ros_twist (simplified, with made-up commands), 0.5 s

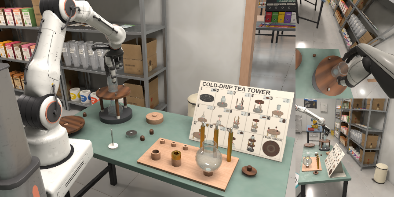R 721 3 249, 1 -1 -100, 85 53 0, 72, tips 21 20 177, 34 113 178, 9 113 178, -14 57 93, -30 56 84. Camera -640 -561 731, 89 24 -39, 23 -97 -5

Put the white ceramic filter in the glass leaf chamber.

twist: {linear: {x: 0.000, y: -0.001, z: 0.049}, angular: {x: 0.00, y: 0.00, z: 0.00}}
gripper: {position: 0.072}
thumb: {thumb_x: 0.000, thumb_y: 0.000, thumb_z: 0.000}
index: {index_x: 0.000, index_y: 0.000, index_z: 0.000}
middle: {middle_x: 0.000, middle_y: 0.000, middle_z: 0.000}
ring: {ring_x: 0.000, ring_y: 0.000, ring_z: 0.000}
little: {little_x: 0.000, little_y: 0.000, little_z: 0.000}
